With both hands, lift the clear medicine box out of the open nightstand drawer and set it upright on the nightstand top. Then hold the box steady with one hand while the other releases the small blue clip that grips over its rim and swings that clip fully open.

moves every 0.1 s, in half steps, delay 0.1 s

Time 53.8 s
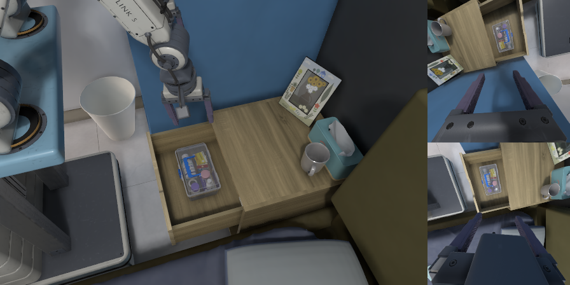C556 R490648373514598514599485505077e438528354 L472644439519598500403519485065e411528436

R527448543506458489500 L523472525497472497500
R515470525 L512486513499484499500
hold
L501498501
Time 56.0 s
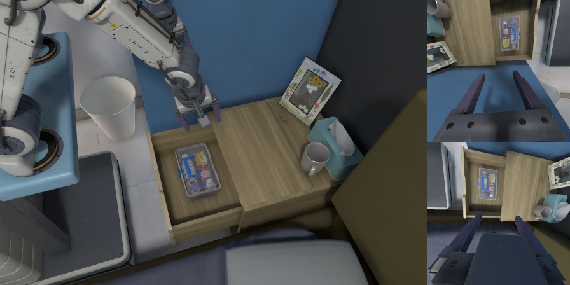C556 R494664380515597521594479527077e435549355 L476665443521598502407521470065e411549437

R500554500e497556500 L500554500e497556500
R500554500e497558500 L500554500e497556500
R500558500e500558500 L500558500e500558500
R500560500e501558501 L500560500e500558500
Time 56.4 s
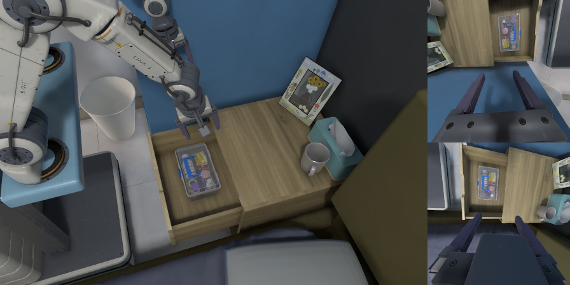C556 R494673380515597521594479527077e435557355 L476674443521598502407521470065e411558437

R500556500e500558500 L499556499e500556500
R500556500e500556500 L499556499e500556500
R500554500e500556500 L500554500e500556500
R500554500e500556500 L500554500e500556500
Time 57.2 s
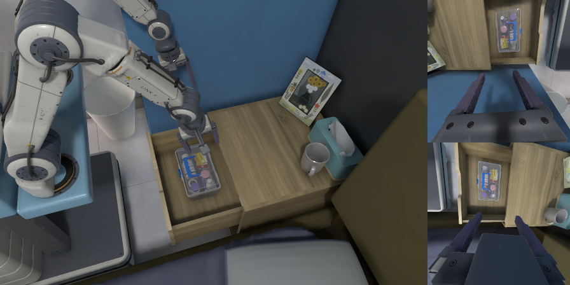C556 R494691380516597521594479527077e435575355 L476692443521598502407521470065e411576437

R500554500e497556500 L500554500e497556500
R500548500e493554498 L500548500e494554500
R500538500e490548498 L500538500e492548500
R500526500e493534498 L500526500e493534498
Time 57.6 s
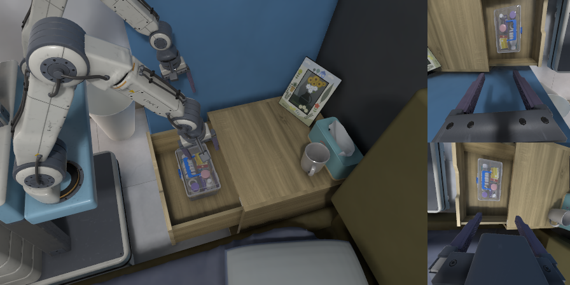C556 R494699380515597521594479527077e435584355 L475699443521598502407521470065e410585437

L500516500
hold
hold
hold
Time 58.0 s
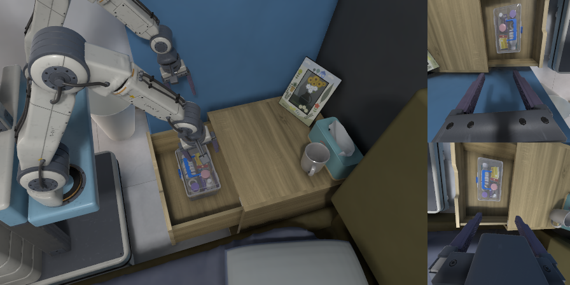C556 R494702380516597521594479527077e434588354 L476703443521598502407521470065e409589437

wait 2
R500504500 L500502500
R500512500e500510500 L500510500e500510500
R500522500e500522500 L500520500e500520500
R500534500e500534500 L500532500e497534500
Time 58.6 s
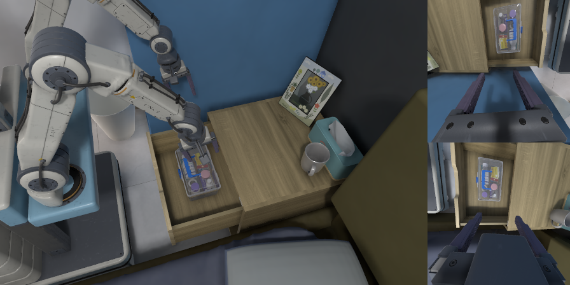C556 R494702380516597521594479527077e434589354 L476703443521598502407521470065e410590437

R500544500e500544500 L500544500e499544501
R500554500e501552501 L500556500e503552500
R500566500e507558502 L500566500e507558502
R500566500e507560502 L500568500e507560502
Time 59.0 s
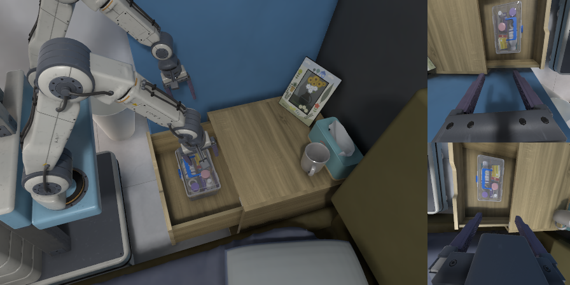C556 R494709380515597521594479527077e434595355 L476709443521598502407521470065e410596437

R500562500e504560502 L500564500e503558500
R500558500e500558500 L500558500e500558500
R499558499e500558500 L500556500e500558500
R500558500e500558500 L500558500e500558500
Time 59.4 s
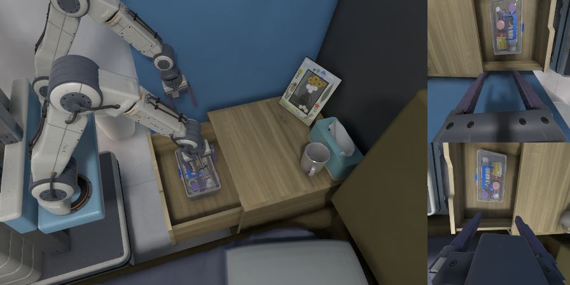C556 R494719380515597521594479527077e435604355 L476720443521598502407521470065e411605437

R500558500e500558500 L500558500e500558500
R500556500e500558500 L500558500e500558500
R500558500e500558500 L500558500e500558500
R500556500e500558500 L500556500e497556500
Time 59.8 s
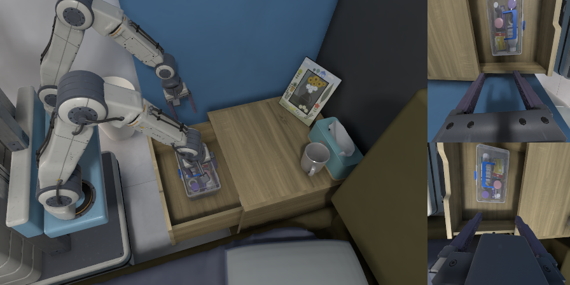C556 R494727380515597521594479527077e435614355 L476728443521598502407521470065e411615437

R500558500e500558500 L500558500e500558500
R500558500e501558501 L500558500e500558500
R500556500e500556500 L500556500e500556500
R499554501e499556501 L500554500e497554500
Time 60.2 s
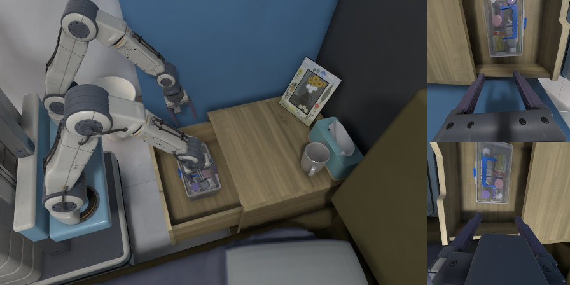C556 R494738380516597521594479527077e435623355 L476738443521598502407521470065e411624437

R499554501e497556500 L500554500e497556500
R500558500e500558500 L500558500e500558500
R500556500e500558500 L500558500e500558500
R500558500e500558500 L500558500e500556500
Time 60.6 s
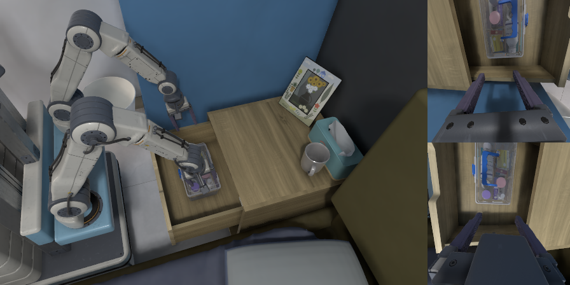C556 R494746380516597521594479527077e435632355 L476747443521598502407521470065e411633437

R500558500e500558500 L500558500e500558500
R500558500e500558500 L500558500e500558500
R499558499e500558500 L500558500e500558500
R500554500e499556499 L500554500e497556500
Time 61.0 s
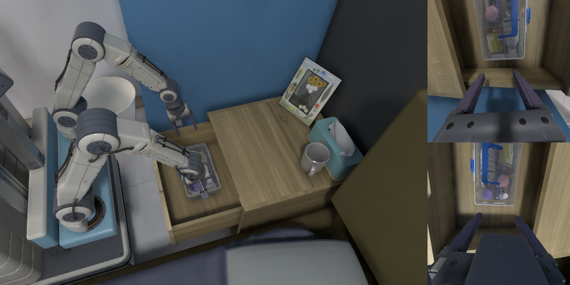C556 R494756380516597521594479527077e435641355 L476756443521598502407521470065e411642437

R500546500e493554498 L500546500e492554500
R500536500e493544498 L500536500e492544500
R500524500e494530500 L500524500e493530498
hold
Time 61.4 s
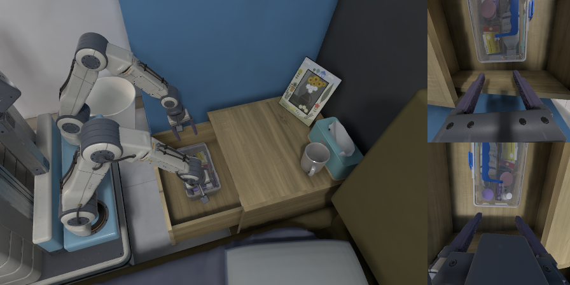C556 R494763380515597521594479527077e434649355 L476763443521598502407521470065e410650437

hold
hold
hold
R501520501 L501520499500500500471
R503540503 L504538496500500500460
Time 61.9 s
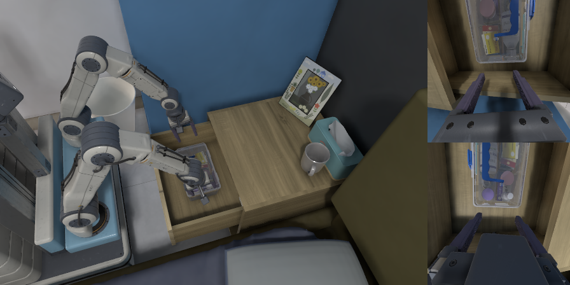C556 R494765380516597521594479527077e434651354 L476766443521598502407521470065e409652437

R504560504499500501500 L506556495500500500460
R504568507 L507564496500500500474
R503570506 L506566495
R501568507 L506564495
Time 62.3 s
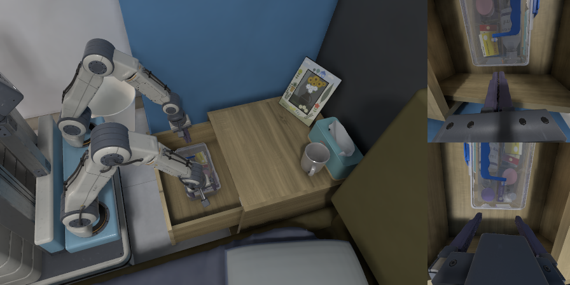C556 R495772381515597521594480527077e439654356 L476773442521598502407521470000e415655437

R500564506 L505562493
R498558507 L503556492
R497540511 L503540486
R494522520 L505522482
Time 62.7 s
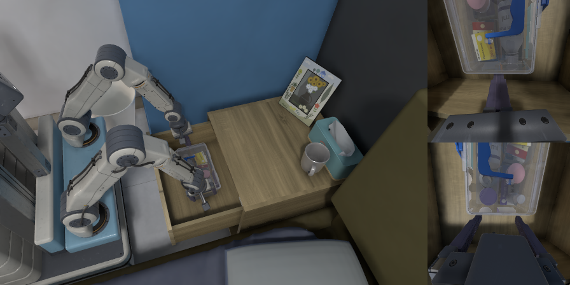C556 R495783382515597521594480527077e447660359 L477783441521598502407521470000e422660437

R492508527 L509508475
R490502528 L510502472
R488500528 L508502471
R486498529 L510502472
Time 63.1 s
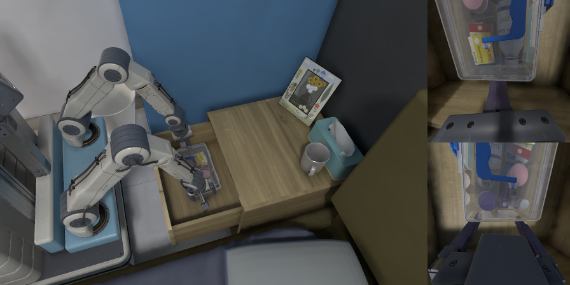C556 R495786383516597519594479527077e448661361 L478785440520598503407520469000e424662436

R486494529 L511498474
R500500500500500500500 L500500500500500500510
L500500500500500500505
hold
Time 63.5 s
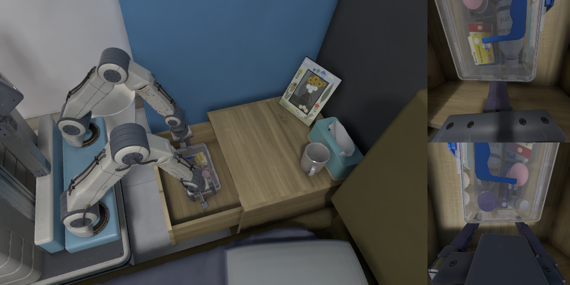C556 R495786383517597517594479527077e448661361 L477785440520598503407520469000e423662436

hold
hold
hold
hold
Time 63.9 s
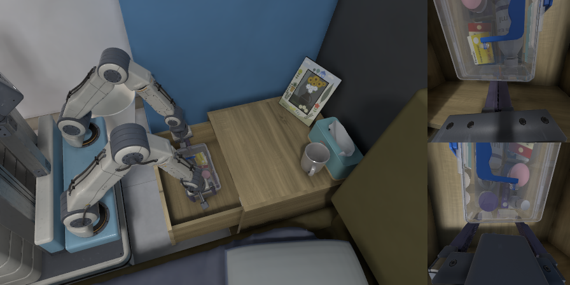C556 R495786383517597517594479527077e448661361 L477785440520598503407520469000e424662436

hold
hold
R497498506506500503500 L503500494499500499500
R497496511508500503500 L506500489497502497500
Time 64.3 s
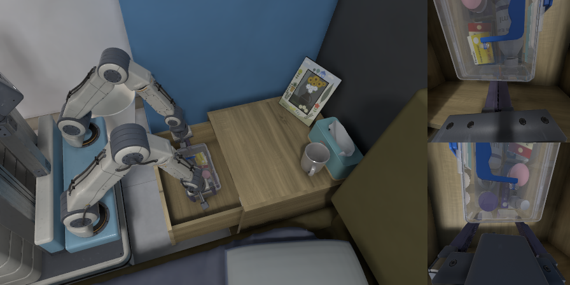C556 R495786383517597517594479527077e448661361 L477785440520598503407520469000e424662436

R495496513508498503500 L506500486
R494496514
R492492515 L506494486
R492486515504500504500 L505488487
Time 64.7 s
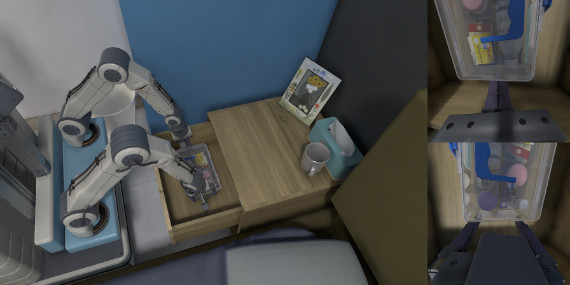C556 R495785383517597520594478527077e448661360 L477785439521598502407520469000e423662436

R492472515 L505474487
R492462515 L506464489
R494466514 L508468488
R494476514 L508478488
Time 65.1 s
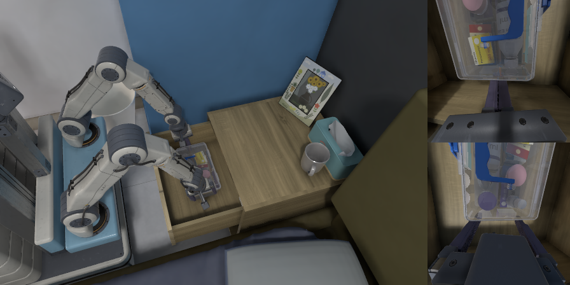C556 R495783383516597519594479527077e446659360 L477782439521598502407520469000e421660436

hold
hold
hold
hold
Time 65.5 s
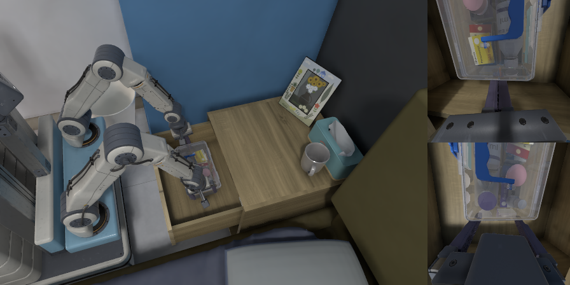C556 R495780383516597519594479527077e444658359 L477780439521598502407520469000e420659436

R495488510 L508490482
R499474501 L511476471
R502452490 L516456461
R504430480 L517434454
